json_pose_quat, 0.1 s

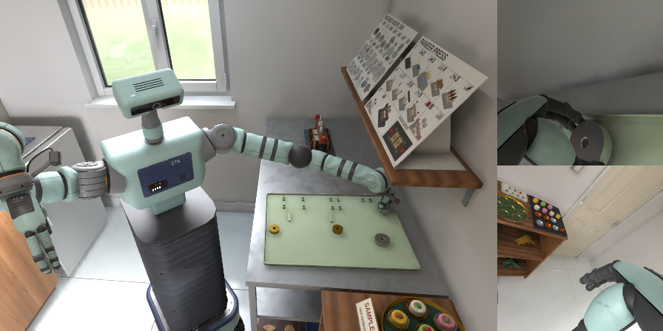R 456 -325 437, 0 0 -100, 100 0 0, 81, tips 13 -10 103, 18 89 104, 3 90 105. L 500 706 27, 0 0 -100, 21 -98 0, 44, tips 13 -12 104, 20 -68 105, 5 -68 105. Base. Camera 992 -209 874, -70 43 -57, 54 84 -4
{"right": {"position": [0.456, -0.325, 0.437], "rotation": [0.001, -0.707, -0.707, 0.003], "gripper": 0.081, "thumb": [0.013, -0.010, 0.103], "index": [0.018, 0.089, 0.104], "middle": [0.003, 0.090, 0.105]}, "left": {"position": [0.500, 0.706, 0.027], "rotation": [0.001, 0.995, 0.103, -0.001], "gripper": 0.044, "thumb": [0.013, -0.012, 0.104], "index": [0.020, -0.068, 0.105], "middle": [0.005, -0.068, 0.105]}, "base": [0.000, 0.000, 0.000]}

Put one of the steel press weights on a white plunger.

{"right": {"rotation": [0.001, -0.707, -0.707, 0.001]}, "left": {"position": [0.500, 0.706, 0.055], "gripper": 0.029, "thumb": [0.015, -0.037, 0.098], "index": [0.019, -0.053, 0.103], "middle": [0.005, -0.054, 0.102]}}
